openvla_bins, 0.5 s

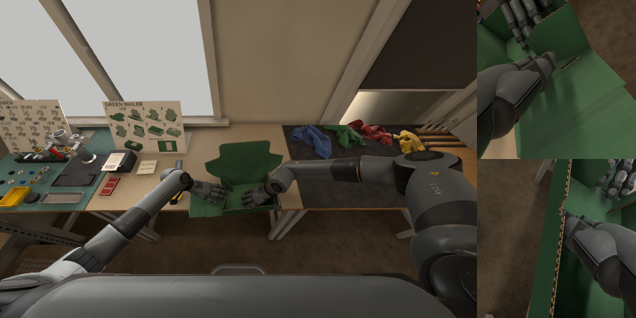R 119 215 746, 33 64 69, -90 -1 44, 29, tips 58 103 74, 33 143 97, 6 154 100, -22 144 97. L -161 197 786, 0 62 78, -99 9 -8, 28, tips 58 -103 74, 33 -143 97, 6 -153 101, -22 -143 98. Base. Head 0 52. Camera 1548, 0 -62 -79

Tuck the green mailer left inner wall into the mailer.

128 128 128 128 128 128 67 128 128 128 128 128 128 128 126 129 128 128 128 151 125 132 128 128 128 75 128 128 128 128 128 128 128 128 128 128 127 127 128 128 128 128 128
